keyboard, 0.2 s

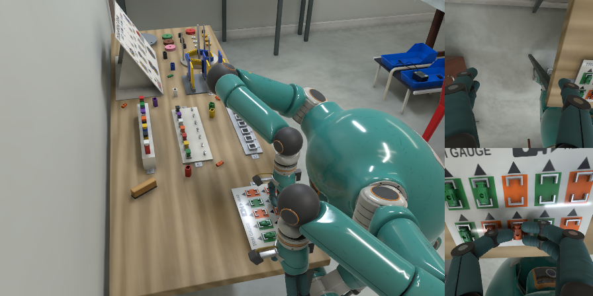R 159 824 783, 0 100 0, -21 0 98, 11, tips 0 -16 130, 12 12 131, -12 12 131. L 128 725 474, 1 100 0, -20 0 98, 126, tips 0 75 145, 12 -74 147, -12 -74 147. Base. Camera 1640, 0 61 79, 100 0 0

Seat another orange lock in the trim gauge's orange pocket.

R> z3
